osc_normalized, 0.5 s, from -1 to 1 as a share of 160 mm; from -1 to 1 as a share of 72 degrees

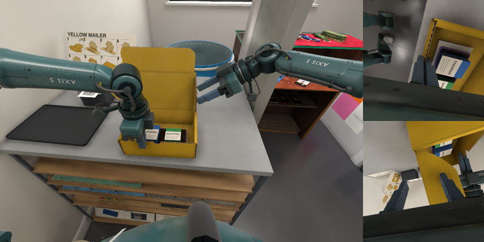R 557 -11 1012, 0 82 -58, -100 0 0, 64. L 408 157 919, 0 0 -100, 100 4 0, 3. Base. Head 6 43. Camera 111 8 1300, 73 7 -68, 10 -100 0

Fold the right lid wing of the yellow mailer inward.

[0.076, 0.263, 0.066, -0.001, 0.002, 0.021, 0.56, 0.000, 0.000, 0.000, 0.000, 0.000, 0.000, 1.00, 0.000, 0.000, 0.000, 0.000, 0.000]
